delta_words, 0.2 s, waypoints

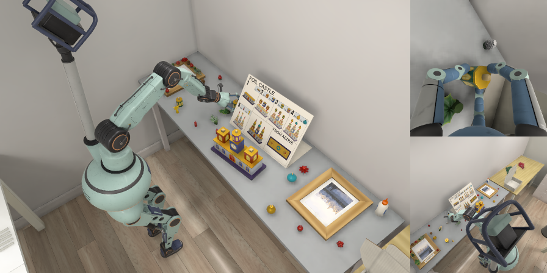R 38 1439 1493, 71 64 29, 62 -39 -68, 39, tips 0 -27 146, 23 13 146, -24 15 146. Base. Camera 1474, -8 75 65, 99 10 0

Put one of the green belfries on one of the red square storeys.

R up 1 tipaway 0 close 15t500517494i481489491m521486490
